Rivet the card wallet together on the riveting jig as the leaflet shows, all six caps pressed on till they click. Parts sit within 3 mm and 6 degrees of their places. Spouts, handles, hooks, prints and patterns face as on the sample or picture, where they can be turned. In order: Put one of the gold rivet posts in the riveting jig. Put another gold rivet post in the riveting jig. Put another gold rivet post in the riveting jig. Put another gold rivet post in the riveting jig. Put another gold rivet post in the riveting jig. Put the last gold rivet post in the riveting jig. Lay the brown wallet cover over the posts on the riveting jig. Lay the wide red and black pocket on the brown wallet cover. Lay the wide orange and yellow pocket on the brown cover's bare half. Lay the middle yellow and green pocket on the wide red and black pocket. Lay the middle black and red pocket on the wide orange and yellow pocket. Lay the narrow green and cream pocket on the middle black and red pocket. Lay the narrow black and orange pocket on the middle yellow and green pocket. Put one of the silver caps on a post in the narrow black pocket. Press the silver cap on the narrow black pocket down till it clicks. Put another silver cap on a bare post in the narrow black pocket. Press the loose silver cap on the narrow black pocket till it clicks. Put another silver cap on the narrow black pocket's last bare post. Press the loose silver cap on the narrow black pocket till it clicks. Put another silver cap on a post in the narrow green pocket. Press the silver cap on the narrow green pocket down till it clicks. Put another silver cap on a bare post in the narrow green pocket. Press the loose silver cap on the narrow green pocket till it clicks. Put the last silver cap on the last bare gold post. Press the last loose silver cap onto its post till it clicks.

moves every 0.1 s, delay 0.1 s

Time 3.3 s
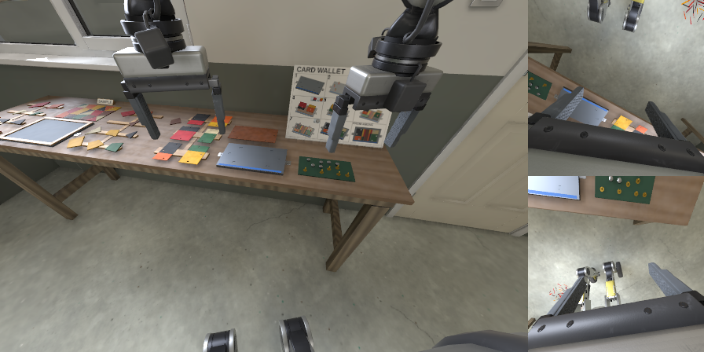C544 R546550318500600500599500515110e603487274 L465545322500600500401500485110e408501279 E492544

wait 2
R503500500500501500500
R507499501501502500500
R512498502501504500500
R516497502501505500500e508500489
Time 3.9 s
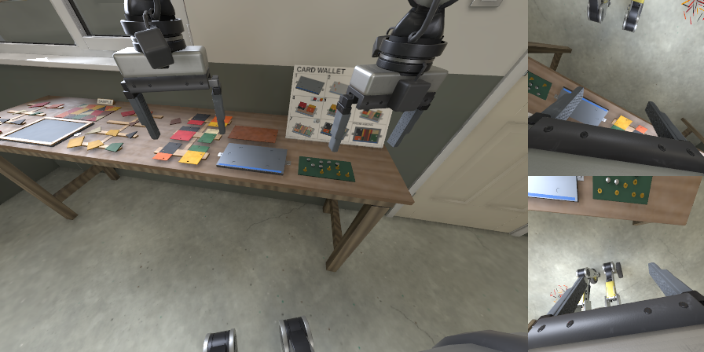C544 R548550319500600501599500513110e604488274 L465545322500600500401500485110e408501279 E492544

R521497501502507500500e509500485
R524497500502508500500e512503484
R527497500502509500500e514506483
R529499499502510500500e515508481
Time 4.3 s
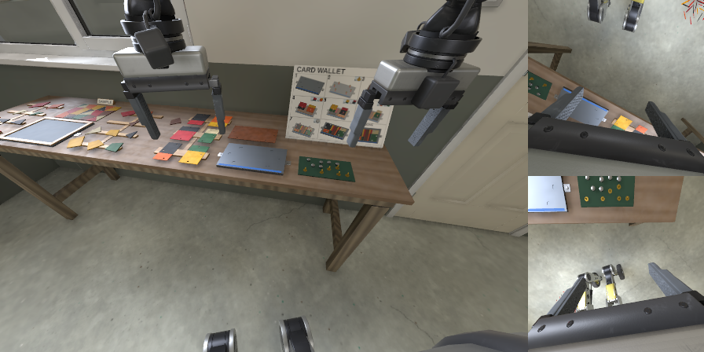C544 R558548319500600503600500502110e608489268 L465545322500600500401500485110e408501279 E492544

R530501497502510501500e516511480
R531502496501510502500e517514479
R530504494500511503500e518517479
R527508493500510504500e517520480
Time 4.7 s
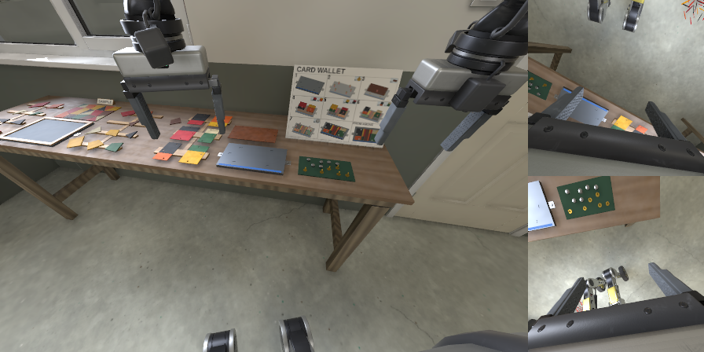C544 R571549318498600506599503486110e616494259 L465545322500600500401500485110e408501279 E492544

R524511492500509505500e517525482
R520514492499508505500e516528485
R514517492498507505500e513528489
R508520493498506506500
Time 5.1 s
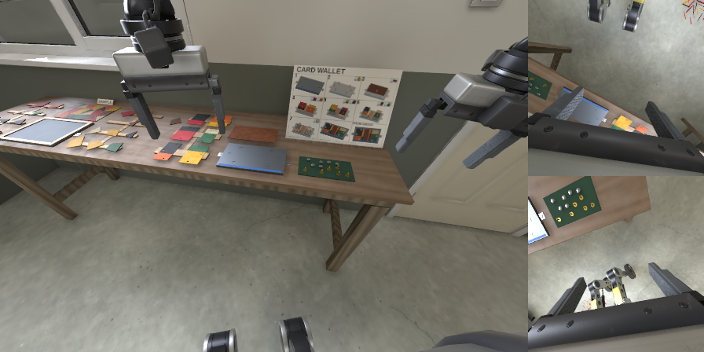C544 R581554314490599506595511472110e623505251 L465545322500600500401500485110e408501279 E492544

R503521494498504506500e510534496
R496521495497501506500e507532502
R490521497497499506500e504532508
R485521499497497505500e503533512
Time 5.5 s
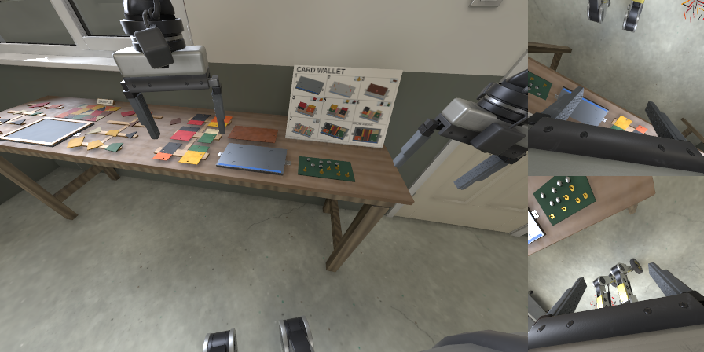C544 R581564312481598502593519468110e628519249 L465545322500600500401500485110e408501279 E492544

R480519500497495504500
R477516501498494503500e497528520
R474513502499493502500e495524523
R473511503499491500500e492517527
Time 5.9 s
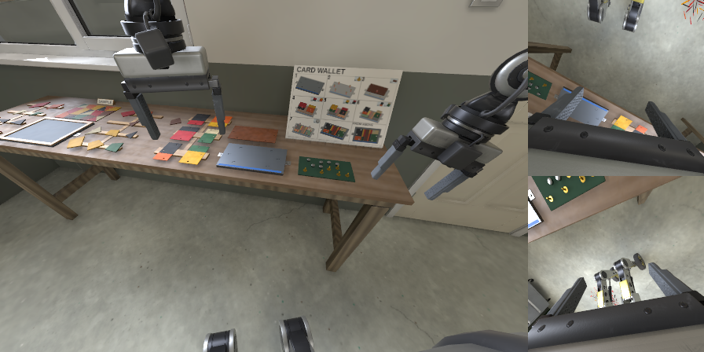C544 R572572312475597497594523474110e628533256 L465545322500600500401500485110e408501279 E492544

R473508503500490499500e490513527
R474506503500490498500e489509527
R475504503501490496500e488506527
R477502503502491495500e488500526
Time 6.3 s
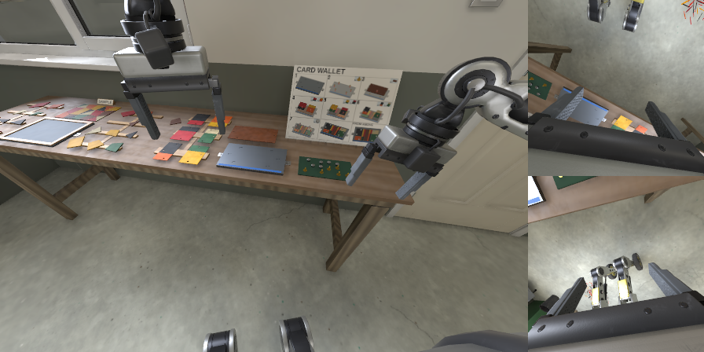C544 R560575314478597493597521489110e623540268 L465545322500600500401500485110e408501279 E492544

R479501502502491495500e488496524
R482499502503491494500e488496522
R485499502503492494500e487495520
R487499502503493494500e489494517
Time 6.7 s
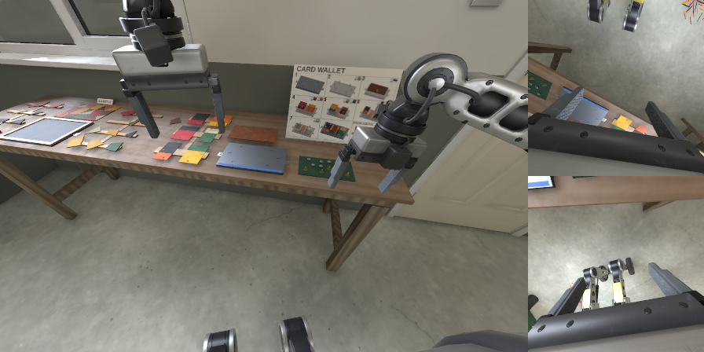C544 R550574316488599495599512503110e616537281 L464543324500600500401500485110e407500281 E492544

R490499502503494495500e490492514
R492498502502495495500e492492512
R494498501502496495500e493492510
R496498501502497496500
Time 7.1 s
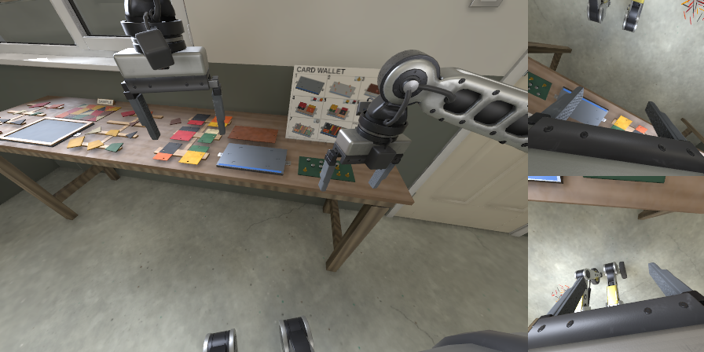C544 R547575315497600498599504512110e613536286 L465545322500600500401500485110e408501279 E492544

R497499501502498498500
R498500501501499499500
hold
hold
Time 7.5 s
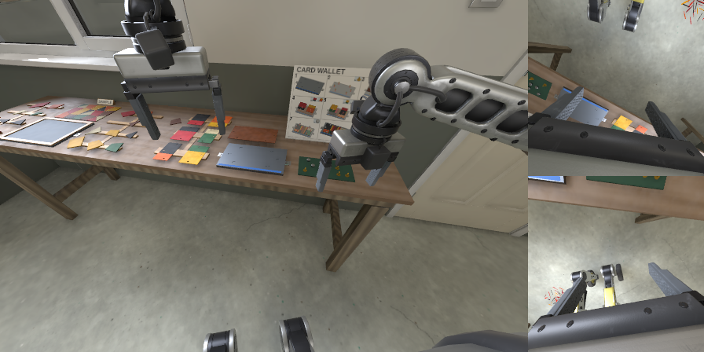C544 R546574316500600500599500515110e611534288 L465545322500600500401500485110e408501279 E492544

hold
B504500507
B512500519
R499500501 B521501533
B529501546
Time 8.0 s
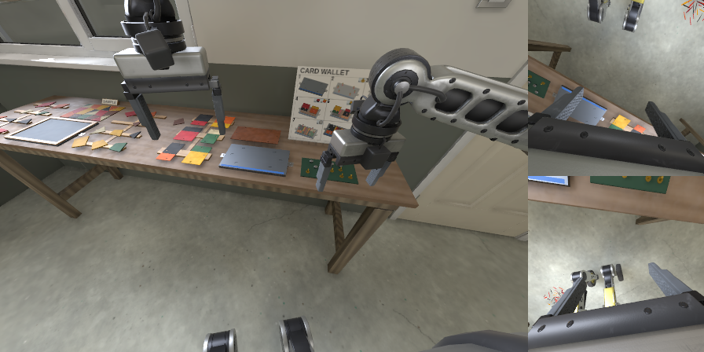C544 R543573321500600500599500515110e608533294 L462544326500600500401500485110e405500283 E492544

L498500500 B536502557
R499500501 B541502565
B544503570
R499500500 B545503571
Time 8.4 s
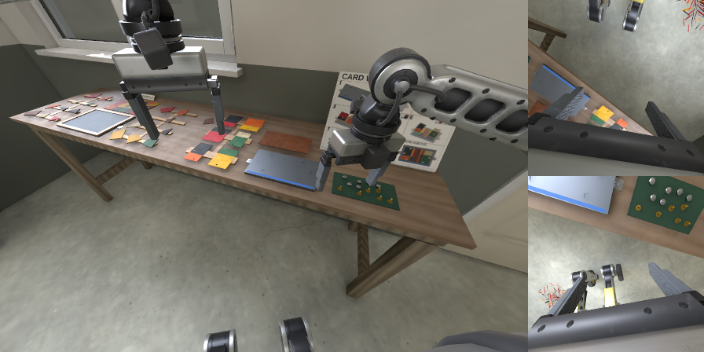C544 R543574320500600500599500517110e608534294 L462545324500600500402500483110e406501280 E492544

B544503570
B542503567
B537502560
B531501550
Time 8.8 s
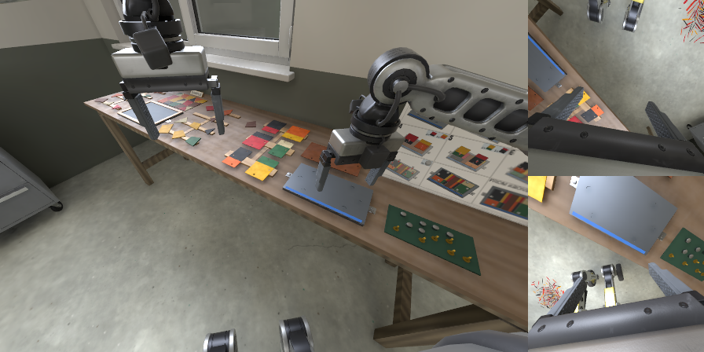C544 R542574321500600500599500516110e608534295 L462545326500600500401500483110e405500282 E492544

R501500499 L501500499 B523501537
B515501524
R501500499 B506500510
L501499500 B503500497
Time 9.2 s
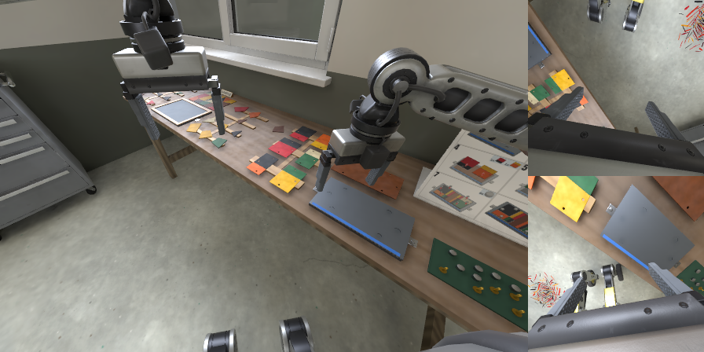C544 R543575317500600500599500515110e608535290 L463546323500600500401500485110e406501280 E492544

B505500485
R500500500 B509500475
R501500500 L501501501 B514499465
B518499455
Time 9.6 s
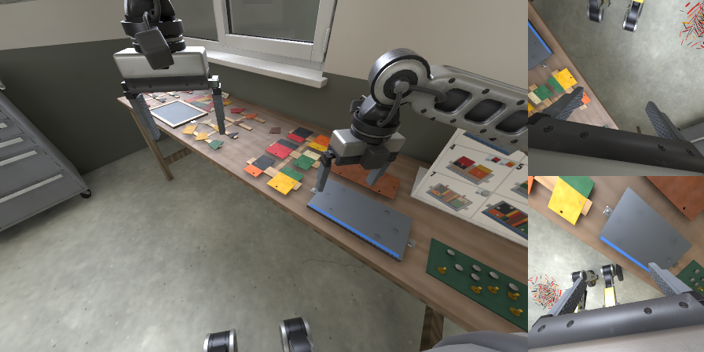C544 R545575317500600500599500513110e610535288 L465546324500600500401500487110e407501282 E492544

B521499447
B524499440
B527499434
B528498428
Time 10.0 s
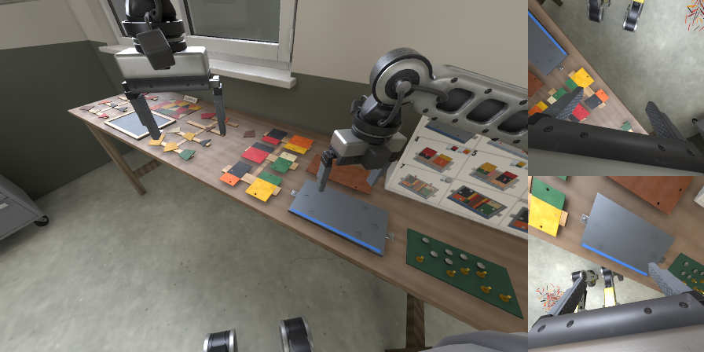C545 R550575316500600500600500509110e615535283 L470546327500600500400500491110e412502292 E492544

R501501500 L501500500 B529498425
B530498423
R500500500 B530498423
L500500501 B530497424
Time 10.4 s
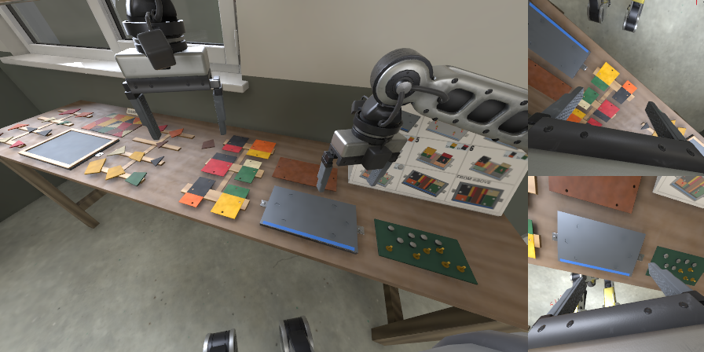C545 R553572316500600500600500507110e618532282 L473543328500600500400500492110e415499294 E492544

B529498426
B527498430
B524498436
B522499444
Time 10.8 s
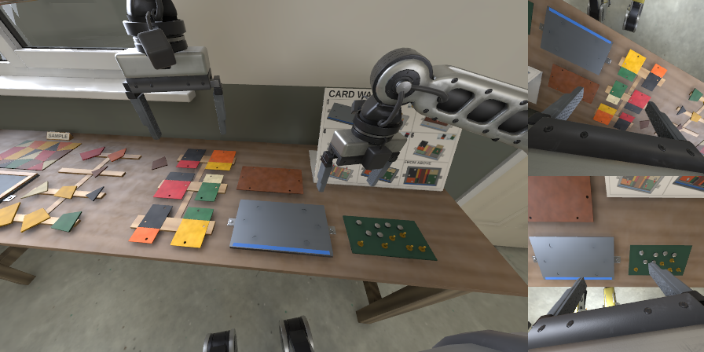C544 R545574318500600500599500510110e608534287 L465545328500600500401500489110e406501287 E492544

L500500499 B519499451
B516499460
B512500470
R499500500 L499500500 B508500480
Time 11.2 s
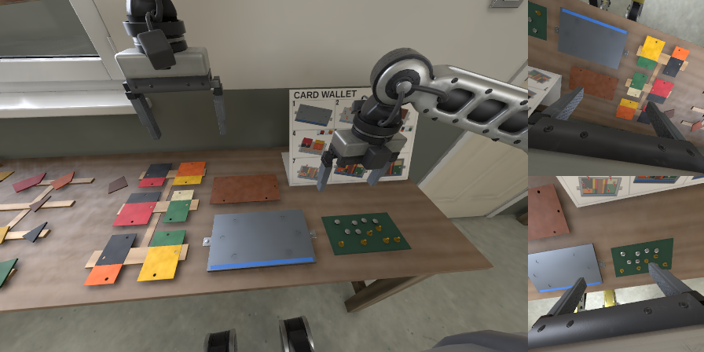C544 R547574315500600500599500512110e612535286 L467546324500600500401500487110e409501282 E492544

B503500490
L499500499
hold
hold
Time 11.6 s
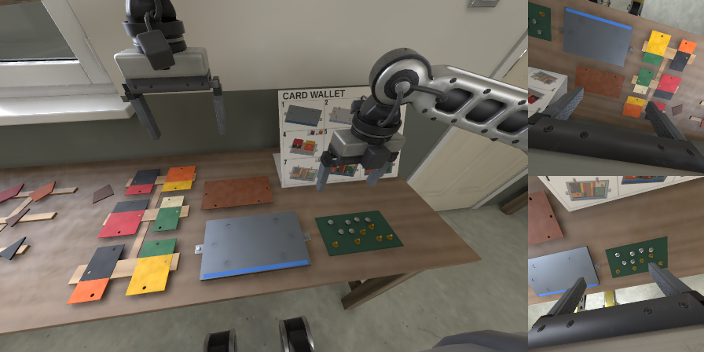C544 R544573311500600500599500515110e609533284 L464544318500600500401500485110e406500275 E492544

hold
hold
hold
E511508
E532523
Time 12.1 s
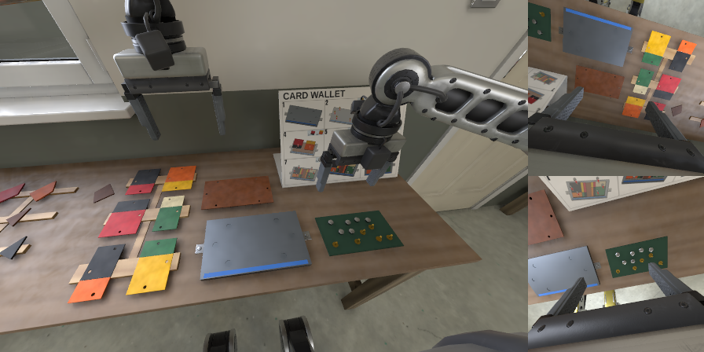C544 R544573312500600500599500515110e609533284 L464544318500600500401500485110e406500275 E492544

E551537
E554539
E538527
hold
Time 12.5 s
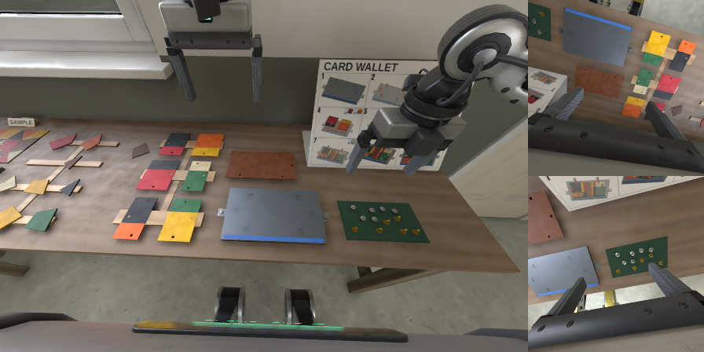C551 R558569307500600500600500497110e617529269 L480540327500600500400500502110e416496295 E503552

hold
hold
hold
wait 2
R500503498500500500460 L499502501500497500496
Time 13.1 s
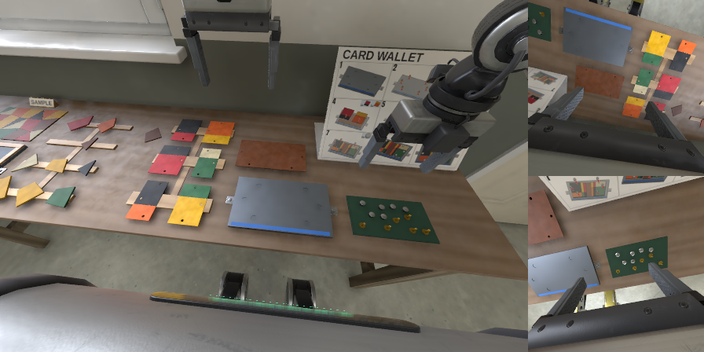C554 R566571308500600500600500490110e622532266 L489543333500600500400500509110e423498306 E505554

R499507495500500500460 L497504502500492500500
R497514490500500500460 L494506505500485500500
R496520485500500500460 L491509507500478500500
R496528480500501500460 L488513509500471500500
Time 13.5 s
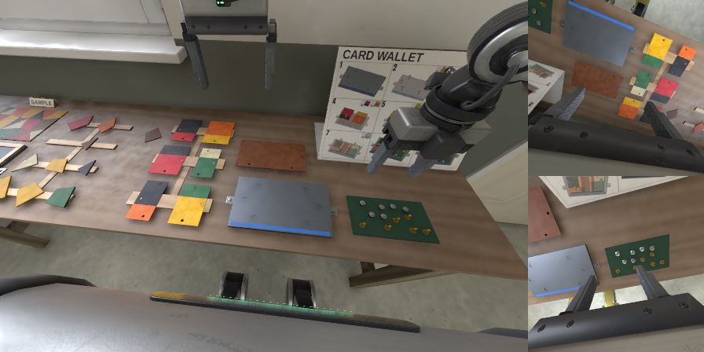C554 R565575306500600500600500490061e623533264 L488544334500600500400500497106e422499305 E505554

R495533477500501500483 L486515511500466500500
R495537478 L485516512500463500500e491502497
R495538481 L484517512500462500500e491501497
R497533488 L484516512500462500500
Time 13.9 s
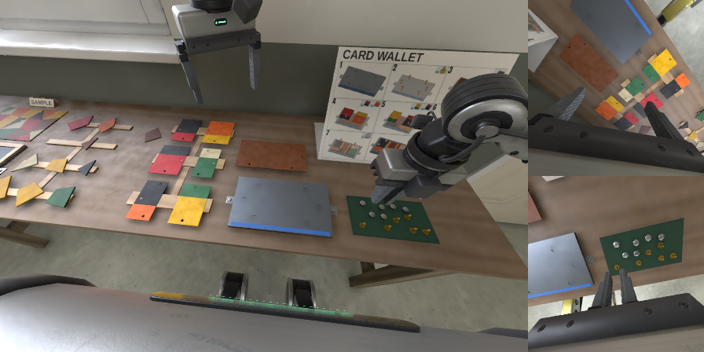C554 R563589296500600500599500490015e625538259 L482551339500600500414500449106e419500305 E505554

R499527494 L485517512500462500500
R500519498 L485517512500461500500
R500512500 L484517512500461500500
L484516512500462500500
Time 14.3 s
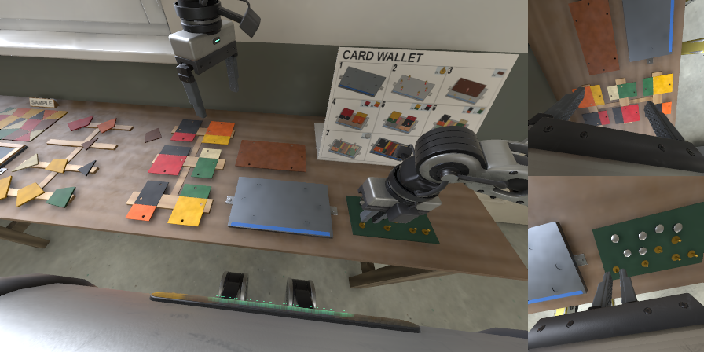C554 R562602293500600500599500490015e625542257 L475558344500600500457500410106e415503304 E505554

R500501500 L485516513501462500500e496501498
L485517512500462500500
L485516512500462500500
L484517512500462500500
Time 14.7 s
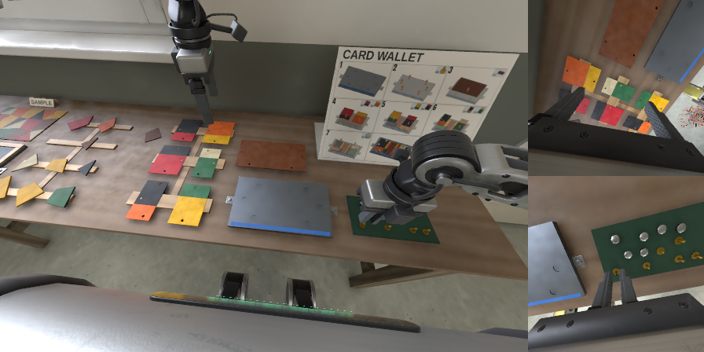C554 R562603293500600500599500490015e625542257 L468566350500600500515500401106e413504304 E505554

L484516512500462501500
L485516512500462500500
L485517512500462500500
L485517512500462500500e500503501
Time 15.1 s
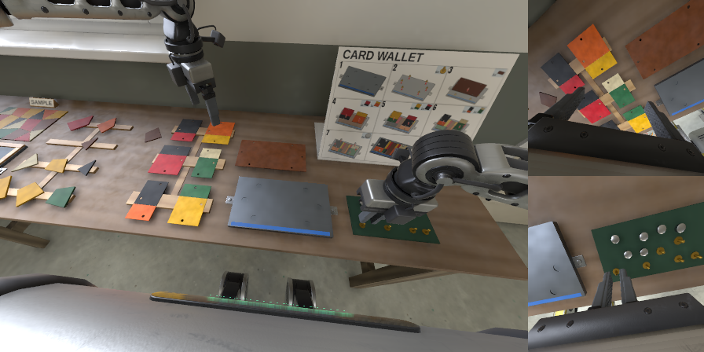C554 R562603293500600500599500490015e625542257 L461573355500600500567500426106e411507304 E505554

L485516511500464500500
L488513510501469501500
L490511508500475501500
L493507505500483500500
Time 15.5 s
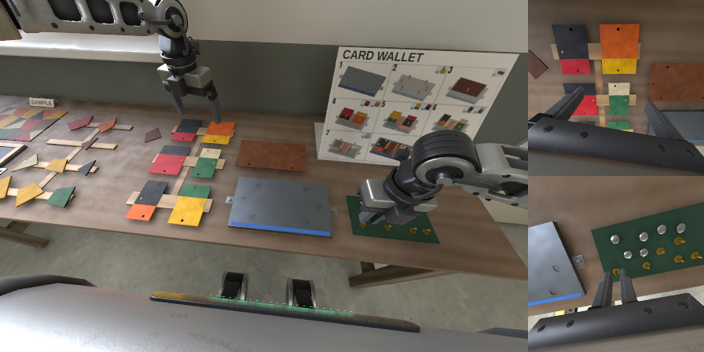C554 R562603293500600500599500490015e625542257 L454580360500600500596500471106e411509305 E505554

L496504503500490500500
L498502501500495500500
hold
hold
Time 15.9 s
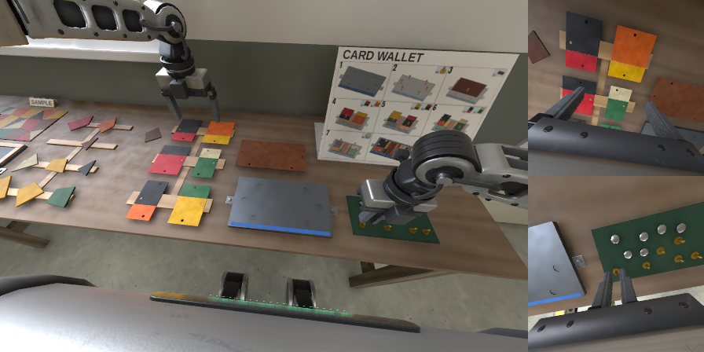C554 R562603293500600500599500490015e625542257 L453582362500600500599500489106e412510305 E505554

R499505499
R499510499
R500511499
R500509500
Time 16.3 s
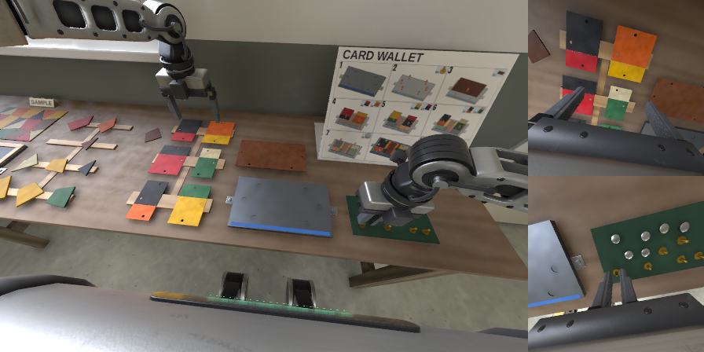C554 R562605293500600500599500490015e625543257 L452582362500600500599500489106e411510305 E505554

R500506500
hold
R500500500
R500499500500500500485
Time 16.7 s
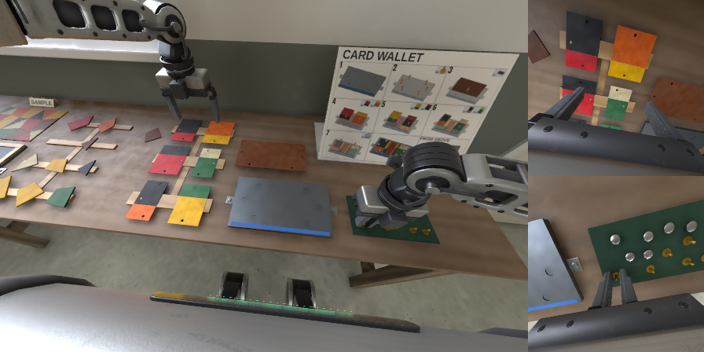C554 R562608292500600500599500490015e624544257 L452582362500600500599500489106e411510305 E505554

hold
R500500500
hold
R500499500
R500495500
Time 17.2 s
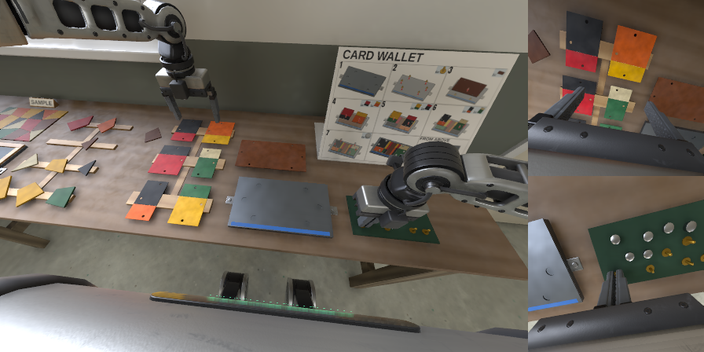C554 R562607293500600500599500490003e624544257 L452582362500600500599500489106e411510305 E505554

R499489501
R496481502
R491476504
R481480508
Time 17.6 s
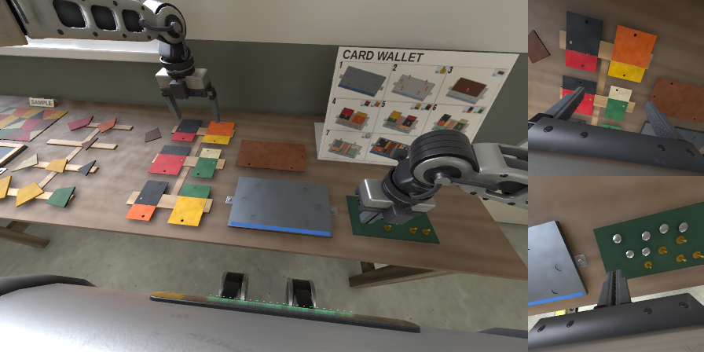C554 R561601293500600500599500490003e624543258 L452582362500600500599500489106e411510305 E505554

R471488513e482502535
R462495517e472505544 L500500501
R455499520
R451500521
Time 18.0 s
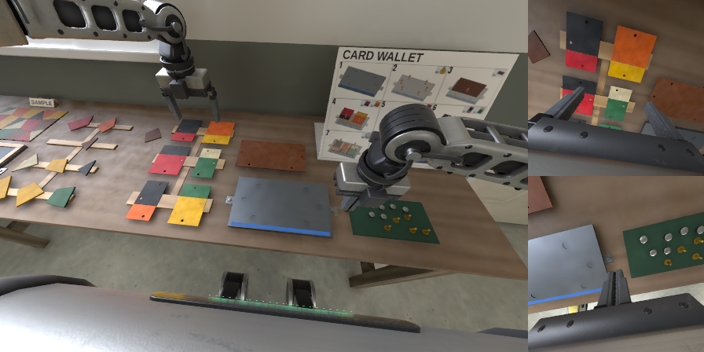C554 R547597299500600500599499490003e616544273 L453582362500600500599500489106e412510305 E505554

R451500522
R451500522
R451500521
R451500521
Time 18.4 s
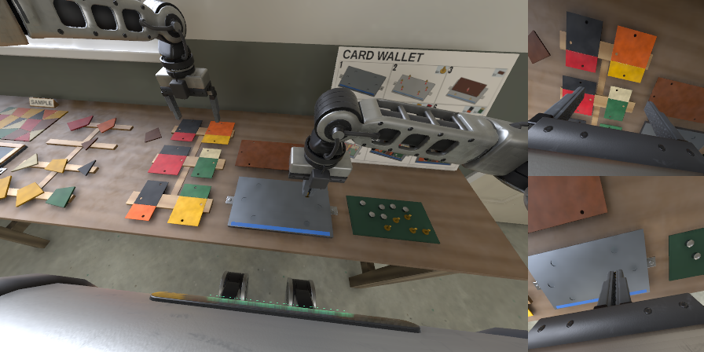C554 R525596309501600500599499490003e597547291 L453582362500600500599500489106e412510305 E505554

R452500521
R455501520
R460502518
R471509513
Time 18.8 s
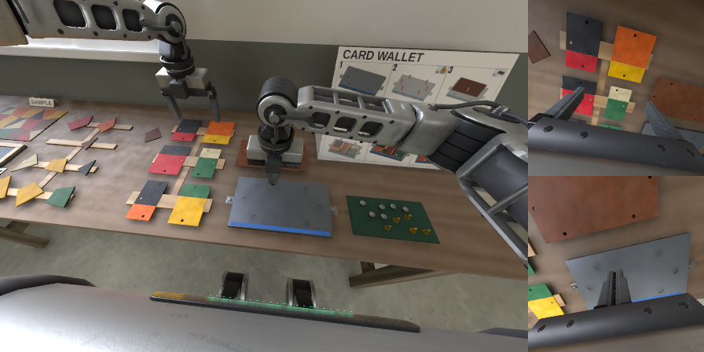C554 R504597318501600500599499489003e576547301 L453582362500600500599500489106e412510305 E505554

R482516508
R491516504
R497513502
R500507501
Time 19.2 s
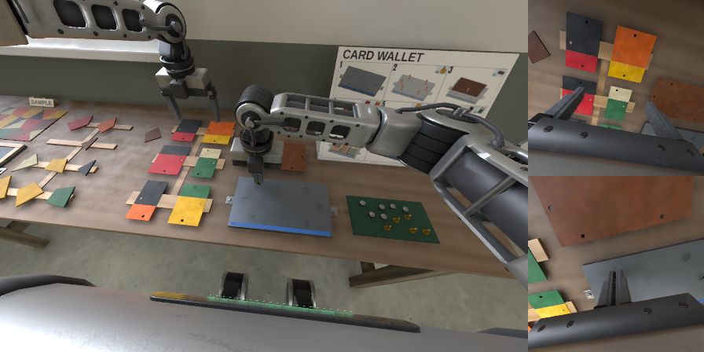C554 R497602321500600500599500490003e567549302 L453582362500600500599500489106e412510305 E505554

hold
hold
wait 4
R500503499495500501500
R499506498491500501500
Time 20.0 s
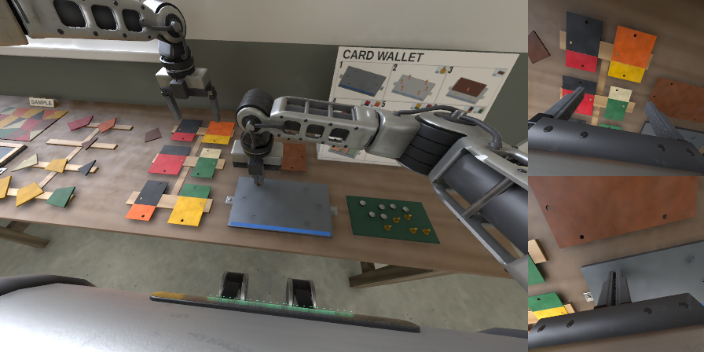C554 R497604321500600500599500490003e567550302 L453582362500600500599500489106e412510305 E505554

R499505499493500501500
R500503500
R500502500
R500502501501500500500
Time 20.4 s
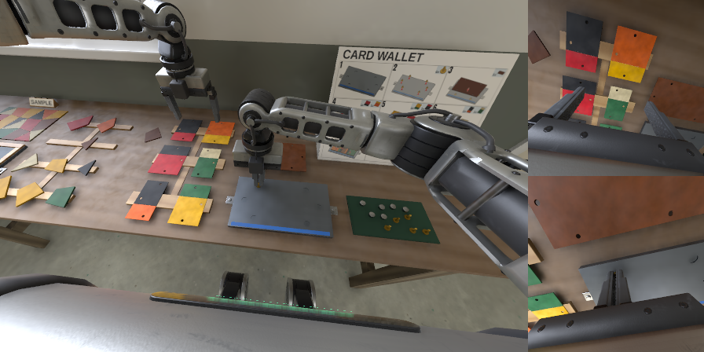C554 R497606321499600491599500490003e566551302 L453582362500600500599500489106e412510305 E505554

R500502502503500499500
R500502502505500499500
R500501500506500500500
R500501499505500500500
